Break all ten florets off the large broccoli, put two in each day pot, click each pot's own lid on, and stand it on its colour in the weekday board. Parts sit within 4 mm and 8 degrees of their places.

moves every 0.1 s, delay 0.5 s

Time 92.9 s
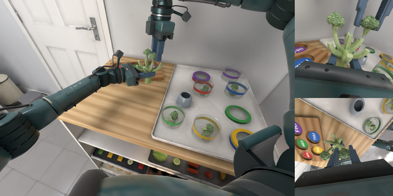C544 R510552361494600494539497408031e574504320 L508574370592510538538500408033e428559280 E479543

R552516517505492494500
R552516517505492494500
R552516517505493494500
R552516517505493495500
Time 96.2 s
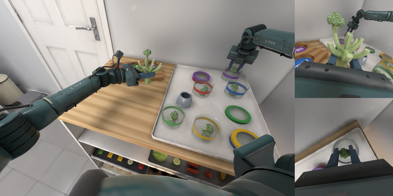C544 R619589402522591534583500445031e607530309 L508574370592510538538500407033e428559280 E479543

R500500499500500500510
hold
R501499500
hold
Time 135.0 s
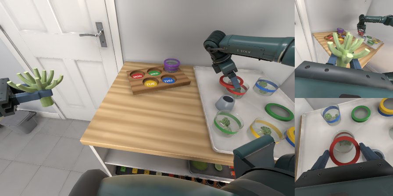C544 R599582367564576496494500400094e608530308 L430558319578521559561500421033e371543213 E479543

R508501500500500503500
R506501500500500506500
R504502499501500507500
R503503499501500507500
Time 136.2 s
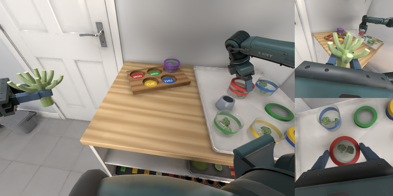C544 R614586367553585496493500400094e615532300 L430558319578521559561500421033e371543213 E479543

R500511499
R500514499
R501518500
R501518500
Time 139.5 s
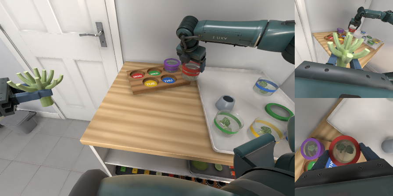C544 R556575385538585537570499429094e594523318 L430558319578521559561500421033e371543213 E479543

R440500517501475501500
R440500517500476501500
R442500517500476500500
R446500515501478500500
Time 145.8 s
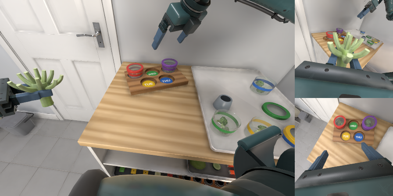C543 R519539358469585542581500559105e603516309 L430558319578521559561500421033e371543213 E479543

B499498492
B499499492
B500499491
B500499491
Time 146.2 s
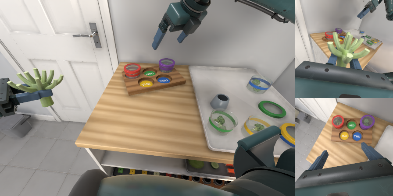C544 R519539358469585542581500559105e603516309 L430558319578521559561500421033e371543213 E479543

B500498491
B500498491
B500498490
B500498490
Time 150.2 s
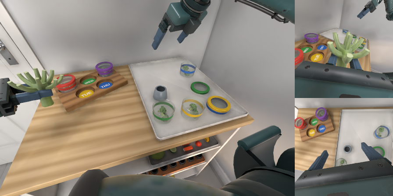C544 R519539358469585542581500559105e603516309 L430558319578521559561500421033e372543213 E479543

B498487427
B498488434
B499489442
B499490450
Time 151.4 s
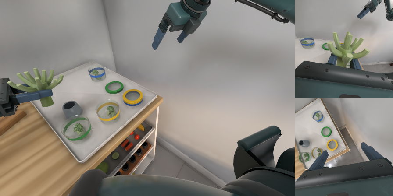C544 R519539358469585542581501559105e603516309 L430558319578521559561500421033e371543213 E479543

E503499
E522493
E552484
E585473
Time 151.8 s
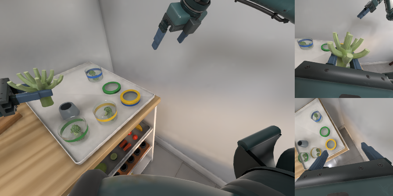C544 R519539358469585542581500559105e603516309 L430558319578521559561500421033e371543213 E479543

E606467
E606467
E585474
hold
hold
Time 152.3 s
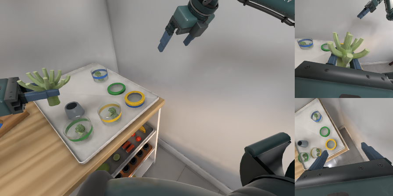C543 R524539357471585543583500555105e606516305 L434558322580521556558500418033e371543218 E481543

hold
hold
hold
hold
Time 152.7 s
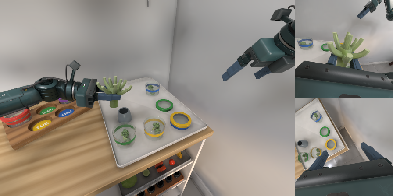C535 R575542337490585552598500518105e629520257 L478562340596521520520500402033e379546270 E504535

hold
L495508491500497498500
L489518481501494496500
L483526472501491495500
L481529470501491494500
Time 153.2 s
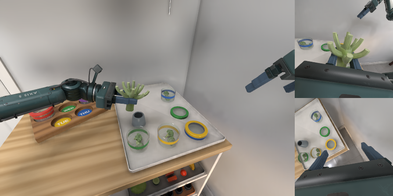C533 R588543327497585552600500505105e632521240 L492563342598521508508500400033e386547285 E512533

L484525474500492495500
L489518482500495497500
L495509490501498499500
L499504496501499499500
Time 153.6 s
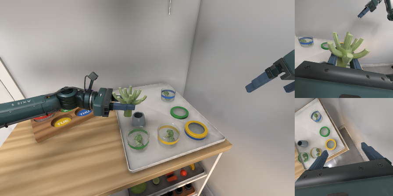C533 R588543327497585552600501505105e632521240 L490566339598518512512500401033e383549280 E512533

L500500500
L500499500500500500500
hold
L500500500
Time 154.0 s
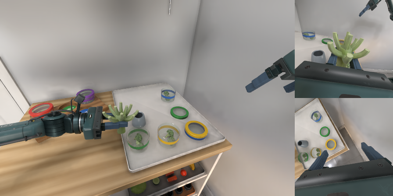C533 R588543327497585552600501505105e632521240 L484576328597511523524500403033e377550268 E512533

hold
hold
hold
L507500514499500502500
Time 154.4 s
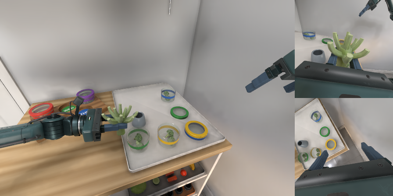C533 R588543327497585552600500505105e632521240 L484577327596511524524500403033e376550267 E512533

L514501528499500505500
L521502542498500507500
L524502549498500508500e526497545
L525501552498500509500
L523502549498499509500
L516507535498499507500
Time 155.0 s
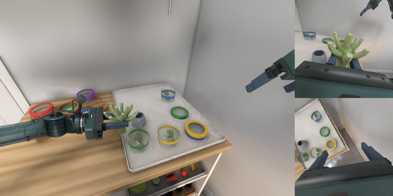C533 R588543327497585552600500505105e632521240 L486577331596513524524500403032e377551268 E512533

L509513520499499504500
L503517508
L502516503
L506511502
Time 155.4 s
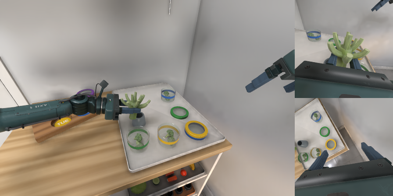C533 R588543327497585552600500505105e632521240 L495578351594525522523500403032e387551286 E512533

L511505502
L508502501501500497500
L500503499501500494500
L496504499501500493500
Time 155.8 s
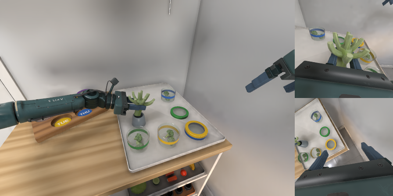C533 R588543327497585552600500505105e632521240 L498582359593530523524500403032e395551295 E512533

L496503499502500494500
L498501500
hold
hold
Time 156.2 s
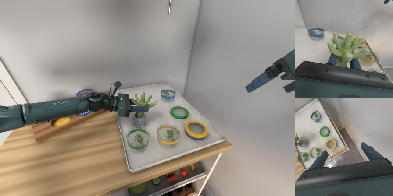C533 R588543327497585552600501505105e632521240 L501586359593527523524500403032e397554296 E512533

L500500499
hold
hold
L497505500500500496500
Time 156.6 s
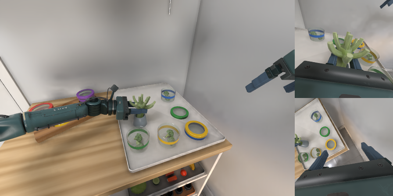C533 R588543327497585552600500505105e632521240 L500587359595520524524500403032e396560294 E512533

L495511499501500493500
L494514499501500493500
L496510499502500494540
L497506500501500496540
L499502499500500499540
L500500500500500500540
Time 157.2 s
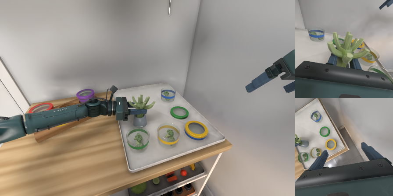C533 R588543327497585552600501505105e632521240 L499588359596517524524500403032e396561293 E512533

L500500500500500500540
L500500500500500500540
L500500500500500500540
L500500500500500500540
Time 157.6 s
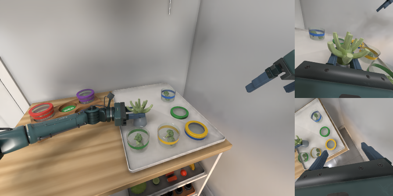C533 R588543327497585552600500505105e632521240 L498592358597510524524500403032e396569290 E512533

L500500500500500500536
hold
hold
hold
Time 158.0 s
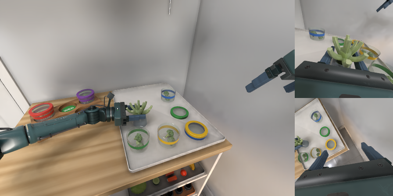C533 R588543327497585552600500505105e632521240 L498592358597510524524500403062e396569290 E512533

L497500500
L486501497
L473502494
L461502491
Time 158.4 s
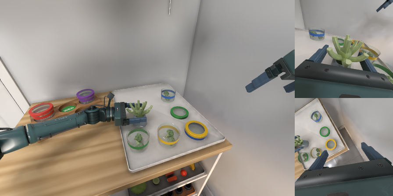C533 R588543327497585552600500505105e632521240 L498592358597510524524500403098e396569290 E512533

L456497490500500500503
L456486489e475478477
L462472489500500501500
L482458493500499503500
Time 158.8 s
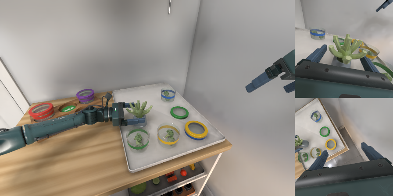C533 R588543327497585552600501505105e632521240 L494592358597510524524500403102e395568289 E512533

L506453495498499506500
L531465497496498512500
L547483496495497516500
L554494496495496517500
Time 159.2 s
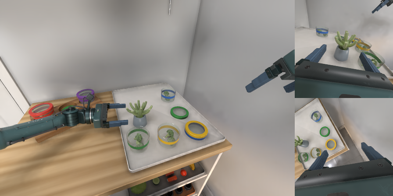C533 R588543327497585552600500505105e632521240 L479590354596510524524500403105e386563280 E512533

L553498496495495517500
L552499496494495518500e535448539
L553500496494495518500
L553503496494495519500
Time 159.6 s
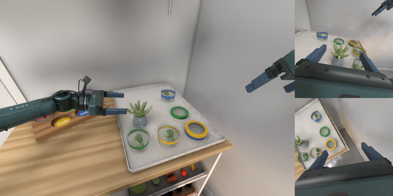C533 R588543327497585552600500505105e632521240 L481573351594524526527499404105e382553278 E512533

L552508495493494519500
L551514495493494518500
L552520495493494518500
L552524495492495517500
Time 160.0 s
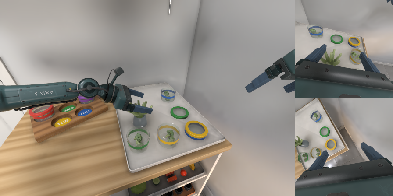C533 R588543327497585552600500505105e632521240 L501572350585545528532499405105e392538293 E512533

L551525494492495517500e578496511
L549525494492495516500e575503505
L548523494493496516500
L541519494494497513500
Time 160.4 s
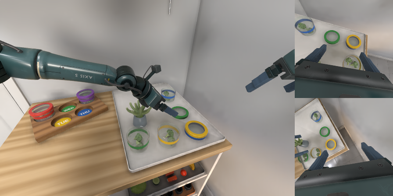C533 R588543327497585552600500505105e632521240 L523576348568568528538499408105e418517306 E512533

L530514495495498510500
L516508497497498505500
L506502499499499502500
L501500500
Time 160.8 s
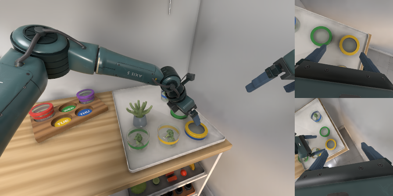C533 R588543327497585552600500505105e632521240 L546587346545587522546499411105e450514312 E512533

hold
hold
hold
L498513500
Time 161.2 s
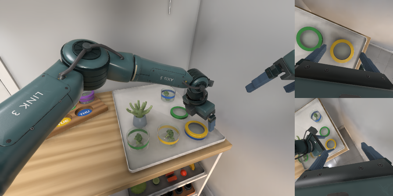C533 R588543327497585552600500505105e632521240 L557592345533593518549499413105e470521311 E512533

L497526500
L497530500
L499523500
L500513499
hold
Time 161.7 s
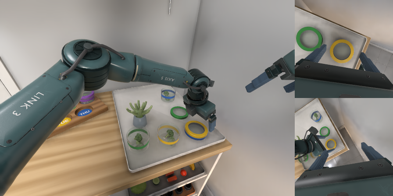C533 R588543327497585552600500505105e632521240 L557592345533593518548500413105e471521311 E512533

hold
hold
L500500500500500500477
hold
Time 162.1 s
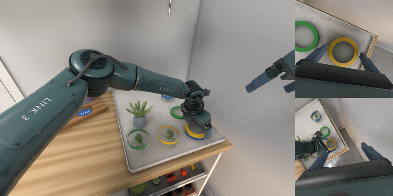C533 R588543327497585552600500505105e632521240 L556603345533593518548500412105e471525312 E512533

hold
hold
hold
hold
hold
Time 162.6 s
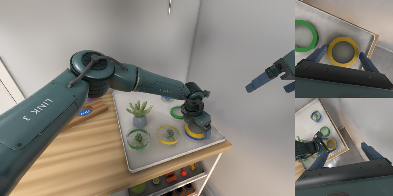C533 R588543327497585552600500505105e632521240 L556603345533593518548500412098e471526312 E512533

hold
L499487500
L497473498
L488462494501498499500
L478462488501496498500
L466471482502495497500
L458483477502494497500e459463491
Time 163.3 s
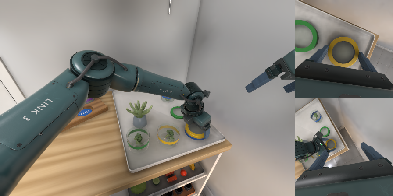C533 R588543327497585552600500505105e632521240 L556603345533593518548500412093e471526312 E512533

L453492475501493497500e460465487
L452496474501493497500e462469485
L452499474502493497500
L453501474502492497500e461483487
